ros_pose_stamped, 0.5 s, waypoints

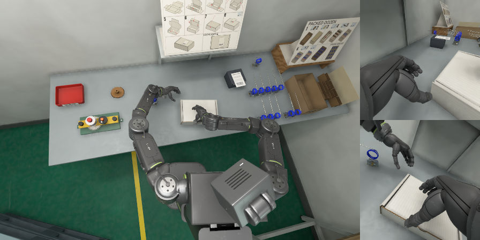R 473 39 139, 0 26 -96, 100 2 0, 74, tips 13 -4 105, 18 83 105, 4 82 105, -11 83 102, -23 82 89. L 619 146 97, -29 -61 -74, -86 50 -7, 50, tips 13 -8 105, 17 -70 105, 3 -71 105, -10 -71 102, -23 -73 92. Base. Camera 139 229 1133, 29 -9 -95, -2 -100 9
right_pose: {position: {x: 0.4734, y: 0.0394, z: 0.1394}, orientation: {x: -0.695, y: -0.707, z: -0.093, w: 0.094}}
right_gripper: {position: 0.0740}
right_thumb: {thumb_x: 0.0127, thumb_y: -0.0042, thumb_z: 0.1047}
right_index: {index_x: 0.0177, index_y: 0.0827, index_z: 0.1054}
right_middle: {middle_x: 0.0035, middle_y: 0.0821, middle_z: 0.1050}
right_ring: {ring_x: -0.0110, ring_y: 0.0830, ring_z: 0.1020}
right_little: {little_x: -0.0230, little_y: 0.0822, little_z: 0.0888}
left_pose: {position: {x: 0.6186, y: 0.1463, z: 0.0965}, orientation: {x: 0.455, y: -0.814, z: 0.208, w: 0.294}}
left_gripper: {position: 0.0501}
left_thumb: {thumb_x: 0.0128, thumb_y: -0.0079, thumb_z: 0.1046}
left_index: {index_x: 0.0174, index_y: -0.0705, index_z: 0.1053}
left_middle: {middle_x: 0.0034, middle_y: -0.0706, middle_z: 0.1052}
left_ring: {ring_x: -0.0100, ring_y: -0.0709, ring_z: 0.1022}
left_little: {little_x: -0.0229, little_y: -0.0729, little_z: 0.0916}
base: {forward: 0.0000, left: 0.0000, turn_left: 0.000}

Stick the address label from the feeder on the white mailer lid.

right_pose: {position: {x: 0.4886, y: 0.0083, z: 0.1393}, orientation: {x: -0.690, y: -0.713, z: -0.108, w: 0.070}}
right_gripper: {position: 0.0573}
right_thumb: {thumb_x: 0.0127, thumb_y: 0.0055, thumb_z: 0.1047}
right_index: {index_x: 0.0177, index_y: 0.0725, index_z: 0.1054}
right_middle: {middle_x: 0.0034, middle_y: 0.0720, middle_z: 0.1050}
right_ring: {ring_x: -0.0110, ring_y: 0.0721, ring_z: 0.1020}
right_little: {little_x: -0.0229, little_y: 0.0717, little_z: 0.0915}
left_pose: {position: {x: 0.6073, y: 0.1580, z: 0.1203}, orientation: {x: 0.457, y: -0.812, z: 0.217, w: 0.290}}
left_gripper: {position: 0.0498}
left_thumb: {thumb_x: 0.0131, thumb_y: -0.0080, thumb_z: 0.1046}
left_index: {index_x: 0.0174, index_y: -0.0706, index_z: 0.1053}
left_middle: {middle_x: 0.0036, middle_y: -0.0709, middle_z: 0.1049}
left_ring: {ring_x: -0.0100, ring_y: -0.0711, ring_z: 0.1022}
left_little: {little_x: -0.0227, little_y: -0.0727, little_z: 0.0913}
base: {forward: 0.0000, left: 0.0002, turn_left: 0.000}
